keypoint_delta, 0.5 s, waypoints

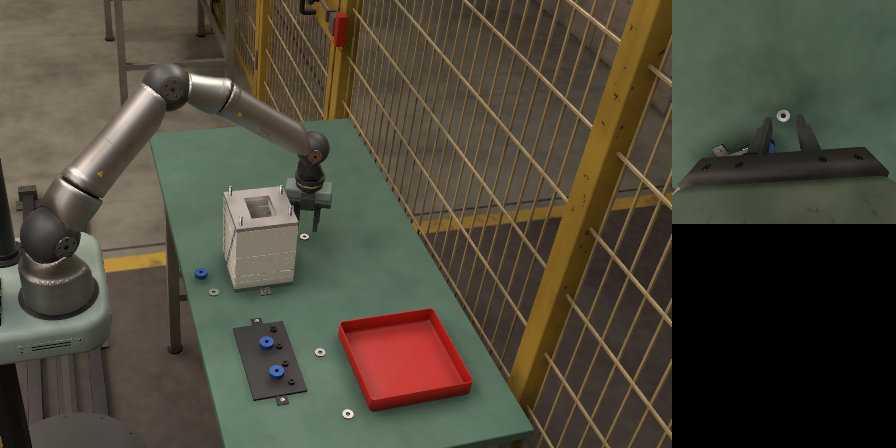R 46 1242 1595, 1 100 0, 100 -1 -5, 34. Base. Camera 1281, 6 61 79, 100 -10 0

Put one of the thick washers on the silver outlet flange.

R499527500
